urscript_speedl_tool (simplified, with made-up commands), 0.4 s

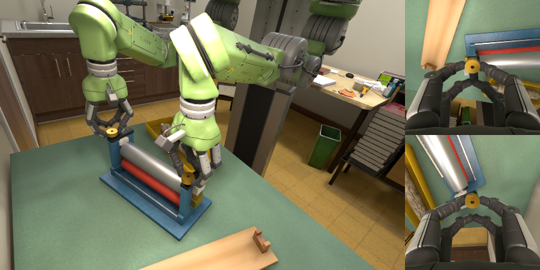R -210 317 484, -4 100 6, -84 0 -55, 22, tips 18 -19 146, 18 19 147, -18 7 143, -18 -5 142. L 16 318 341, 5 100 5, -76 0 65, 22, tips 18 19 147, 18 -20 147, -18 -7 144, -18 7 144. Base. Camera 1336, 6 54 84, 99 -11 0

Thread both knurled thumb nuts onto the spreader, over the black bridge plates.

right: speedl(in_tool([0.000, -0.009, 0.000, 0.04, 0.00, 0.57]), a=5)
right: rq_move(242)
right: set_thumb([-0.001, -0.003, 0.001])
right: set_index([0.000, 0.004, 0.001])
right: set_middle([0.000, 0.003, 0.001])
right: set_ring([0.000, -0.007, 0.005])
left: speedl(in_tool([0.000, -0.011, 0.000, 0.04, -0.01, 0.58]), a=5)
left: rq_move(240)
left: set_thumb([0.000, 0.000, 0.000])
left: set_index([0.000, 0.000, 0.000])
left: set_middle([0.000, 0.000, 0.000])
left: set_ring([0.000, 0.000, 0.000])
set_base([0.000, 0.000, 0.000])
